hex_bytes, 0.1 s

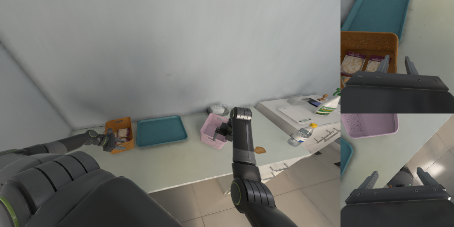R 304 531 368, 0 100 0, 83 0 -55, 110. L -321 664 449, 59 76 28, 33 9 -94, 44. Camera 759, 0 65 76, 100 0 0

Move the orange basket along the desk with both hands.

7F98017FD7F97F98015D17FB7FC802800800800F73
